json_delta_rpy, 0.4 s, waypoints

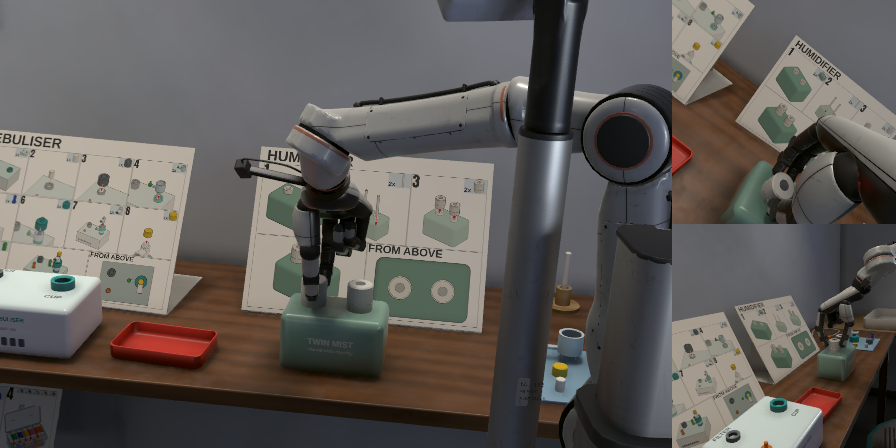R 424 375 134, 0 1 -100, 99 -14 0, 30, tips 20 39 176, 34 90 178, 8 90 178, -15 61 79, -31 60 72. Camera -992 379 688, 95 -2 -31, -1 -100 5

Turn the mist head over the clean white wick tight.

{"arm": {"position": {"x": 1.0, "y": 1.4, "z": 1.3}, "rotation": {"roll": -0.5, "pitch": -0.1, "yaw": -33.7}, "grip": 0.11, "thumb": {"thumb_x": 3.0, "thumb_y": 19.1, "thumb_z": -5.0}, "index": {"index_x": -1.0, "index_y": -8.9, "index_z": -2.9}, "middle": {"middle_x": 0.0, "middle_y": -8.9, "middle_z": -3.9}, "ring": {"ring_x": -0.3, "ring_y": 0.5, "ring_z": -0.4}, "little": {"little_x": 0.6, "little_y": -0.1, "little_z": 0.0}}}
